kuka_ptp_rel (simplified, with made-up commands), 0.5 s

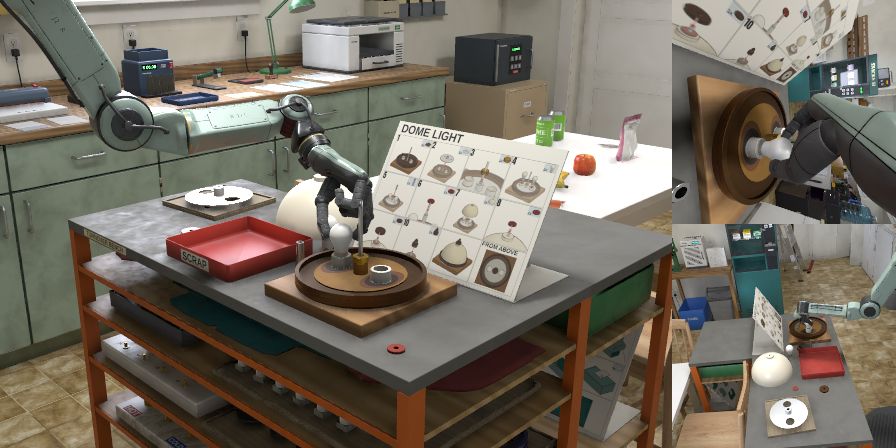R joints -7 20 72 -50 -82 27, 636 -105 116, -32 -53 -79, 86 -51 0, 23, tips 20 26 148, 20 84 149, 8 52 86, -13 48 77. Torso joints 836. Base. Camera 147 -1456 606, 32 90 -31, 94 -34 -1

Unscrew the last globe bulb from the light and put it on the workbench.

PTP_REL {A1 5.99, A2 -13.87, A3 18.87, A4 17.66, A5 23.49, A6 -35.72}
GRIP(7.4)
SET_thumb({thumb_x 0.8, thumb_y 3.0, thumb_z -0.7})
SET_index({index_x 0.1, index_y -2.4, index_z -0.6})
SET_middle({middle_x 0.1, middle_y 0.2, middle_z -7.3})
SET_ring({ring_x 0.0, ring_y 1.1, ring_z -5.4})
